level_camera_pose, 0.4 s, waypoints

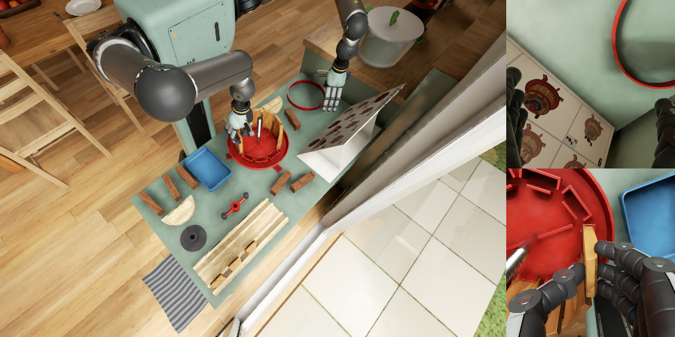R -40 743 519, -7 100 -3, -86 -8 -50, 7, tips 0 -12 145, 23 13 147, 0 12 146, -23 10 147. L 351 777 764, 1 100 0, 6 0 100, 126, tips 0 76 145, 23 -74 147, 0 -74 147, -23 -74 147. Base. Camera 912, 2 89 45, 100 -2 0
R490686380493600497414492450007t500500500i500500500m500500500r500500500 L588694441501600500506500600126t500500500i500500500m500500500r500500500 B500500500

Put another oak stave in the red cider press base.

R490685380493600497414492450009t500499500i500501500m500501500r500501500
